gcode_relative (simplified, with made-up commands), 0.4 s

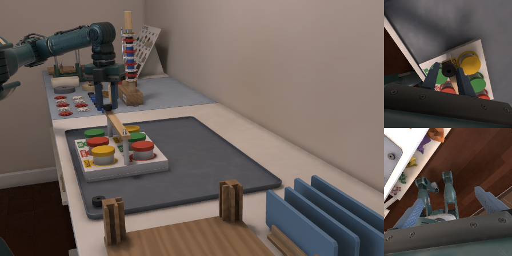R 269 -175 296, -1 0 -100, 0 -100 0, 110. L 258 462 135, 0 1 -100, 100 -2 0, 36. Base. Camera 860 -734 448, -26 92 -29, 96 27 -2

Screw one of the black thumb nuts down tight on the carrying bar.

T2 G91 G1 X-0.3 Y0.0 Z0.0 A-0.3 B-0.3 C49.9 S19.4
